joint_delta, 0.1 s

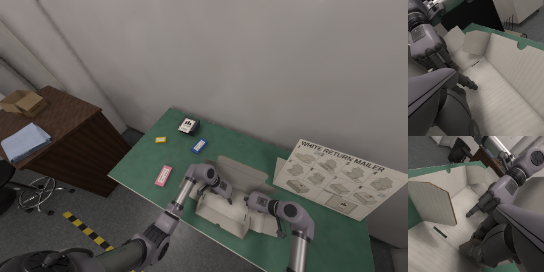R joints 8 10 88 -130 88 88, 435 -127 889, 15 5 -99, -2 100 5, 0, tips 15 40 124, 21 52 126, 5 52 125, -12 43 56, -28 40 51. L joints 9 -7 84 -150 92 92, 415 17 863, 0 -1 -100, 0 100 -1, 71, tips 15 12 122, 26 -104 125, 5 -43 74, -11 -40 66, -27 -37 60. Torso joints 546. Base. Camera 226 32 1649, 53 25 -81, 44 -90 0

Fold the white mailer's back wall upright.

R498502499500502502501t508527487i499483492m500490495r500500500l500499500 L493498496483489495485t501495501i498513503m500500500r500500500l500500500 T499
